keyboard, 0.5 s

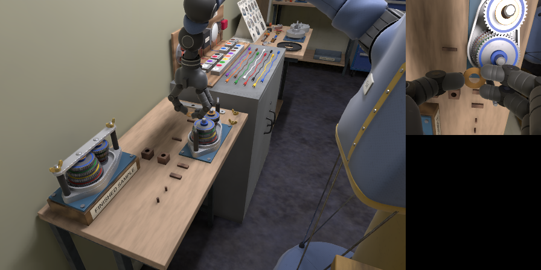R -43 515 844, -3 100 0, 92 3 -38, 20, tips 0 -23 159, 15 19 160, -15 19 160. Base. Camera 656, 0 58 81, 100 0 0

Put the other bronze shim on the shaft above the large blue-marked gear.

> d38 f11 w4 x15
